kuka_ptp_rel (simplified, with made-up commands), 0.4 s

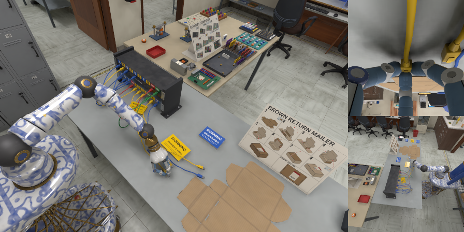R joints -16 79 -58 97 48 23 -12, 479 -354 24, -6 -64 -77, 82 -47 32, 8, tips 0 -15 145, 12 8 145, -5 2 145. Torso joints 584. Base. Camera 166 -582 944, 52 38 -77, 67 -74 8

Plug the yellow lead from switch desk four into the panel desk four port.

PTP_REL {A1 -0.93, A2 -3.08, A3 -1.87, A4 1.52, A5 -1.69, A6 1.56, A7 -0.78}
GRIP(0.0)
SET_thumb({thumb_x 0.0, thumb_y 3.9, thumb_z -2.3})
SET_index({index_x -3.5, index_y -3.6, index_z -3.0})
SET_middle({middle_x 3.3, middle_y -1.9, middle_z -2.4})
